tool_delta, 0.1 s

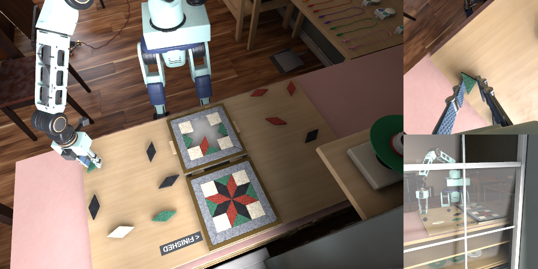R -451 832 382, -1 100 0, 100 1 -7, 33. Base. Camera 870, -4 86 51, 100 4 0

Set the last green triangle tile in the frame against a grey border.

R500500496500500500492 B500500500
